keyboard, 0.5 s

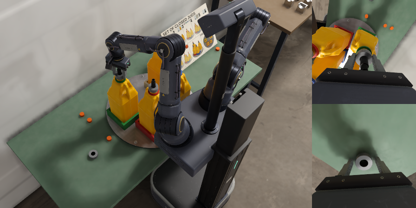R 515 1619 1412, 0 100 0, -8 0 100, 69. L -186 1251 1080, 0 100 0, -89 0 45, 49. Base. Camera 1620, 0 81 58, 100 0 0

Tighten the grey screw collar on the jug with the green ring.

L> f1 e59 x10
